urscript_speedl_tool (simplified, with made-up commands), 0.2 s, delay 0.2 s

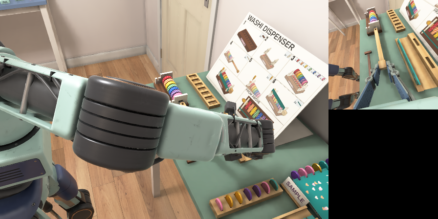R 131 628 543, -22 76 61, 94 0 34, 23. Base. Camera 672, 0 67 74, 100 0 0

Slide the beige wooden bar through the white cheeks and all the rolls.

speedl(in_tool([0.055, 0.001, 0.049, 0.00, 0.00, 0.00]), a=5)
rq_move(255)
set_base([0.000, 0.000, 0.00])
